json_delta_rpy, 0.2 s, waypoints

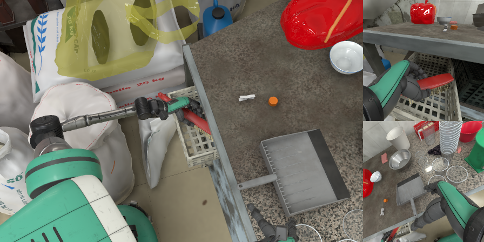R 577 -53 1037, 15 77 -62, 75 -50 -44, 96, tips 15 -12 123, 21 106 124, 4 106 125, -13 107 122, -28 104 102. L 518 411 642, 47 -47 -74, -81 -57 -16, 31, tips 15 -21 125, 21 -66 126, 4 -66 126, -12 -64 122, -27 -63 110. Camera 375 -148 2001, 6 38 -92, 96 -28 -5

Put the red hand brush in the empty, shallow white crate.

{"right": {"position": {"x": -0.5, "y": -0.3, "z": 0.5}, "rotation": {"roll": 0.1, "pitch": 0.0, "yaw": 0.1}}, "left": {"position": {"x": 72.5, "y": -2.8, "z": -70.1}, "rotation": {"roll": -0.3, "pitch": 0.6, "yaw": 1.6}, "grip": 0.17, "thumb": {"thumb_x": -0.6, "thumb_y": -23.0, "thumb_z": -6.0}, "index": {"index_x": -0.4, "index_y": 11.0, "index_z": -3.0}, "middle": {"middle_x": -0.3, "middle_y": 6.2, "middle_z": -2.2}, "ring": {"ring_x": 0.4, "ring_y": 3.0, "ring_z": -1.0}, "little": {"little_x": -0.2, "little_y": 0.6, "little_z": -0.3}}}
